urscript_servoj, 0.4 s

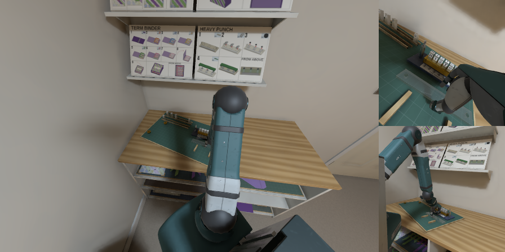R joints 37 32 131 -23 20, 460 -270 37, 19 12 -97, 60 -80 2, 27, tips 15 18 125, 15 76 126, 6 43 74. Torso joints 663. Base. Head -30 44. Camera 11 132 770, 63 -36 -69, -50 -87 0
servoj([0.6472, 0.5668, 2.2799, -0.4003, 0.3557])
rq_move(184)
set_thumb([0.015, 0.018, 0.125])
set_index([0.015, 0.076, 0.126])
set_middle([0.006, 0.043, 0.074])
set_torso([0.663])
set_base([0.000, 0.000, 0.0000])
set_head([-0.5179, 0.7592])

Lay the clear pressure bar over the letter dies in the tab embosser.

servoj([0.6476, 0.6085, 2.2744, -0.4384, 0.3553])
set_thumb([0.015, 0.018, 0.124])
set_index([0.015, 0.077, 0.126])
set_middle([0.007, 0.043, 0.074])
set_base([0.000, 0.000, 0.0001])
